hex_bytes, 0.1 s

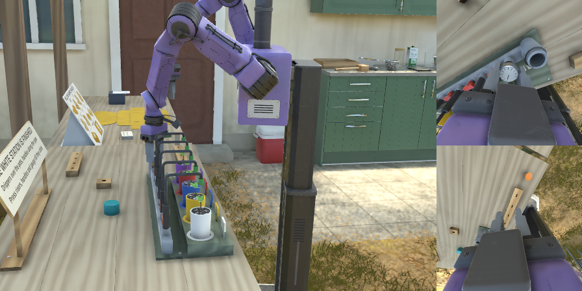R -203 380 2015, 0 100 0, 76 0 65, 28. L -212 525 1628, 0 100 0, 52 0 86, 39. Base. Camera 626, 1 28 96, 100 -2 0

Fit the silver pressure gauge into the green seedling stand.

800800800800800800B398037FE81F800800800B1E800800800
